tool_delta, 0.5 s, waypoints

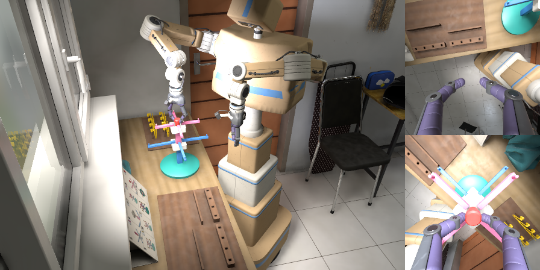R -127 882 1419, 0 100 -1, -84 0 54, 24, tips 0 -19 145, 0 22 146. L 130 828 1166, -1 100 0, -11 0 99, 27, tips 0 22 146, 0 -22 147. Base. Camera 1177, 0 57 82, 100 1 0

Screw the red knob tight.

R500500498500500499507t500496500i500505500 L500500500500500500501t500500500i500500500 B500500500
